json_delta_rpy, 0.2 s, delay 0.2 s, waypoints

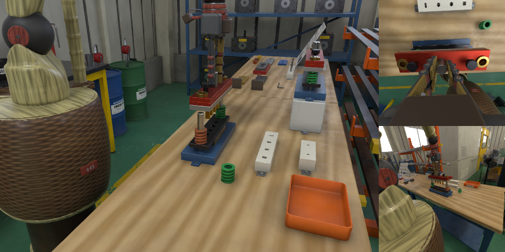R 463 286 217, 0 -1 -100, 20 -98 1, 23. Base. Camera 870 -489 430, -49 78 -39, 85 53 -1

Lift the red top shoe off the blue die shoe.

{"arm": {"position": {"x": 50.5, "y": 14.2, "z": 5.2}, "rotation": {"roll": 0.0, "pitch": -0.1, "yaw": -0.1}, "grip": 0.08}, "base": {"forward": 0.4, "left": -0.1, "turn_left": 0.0}}
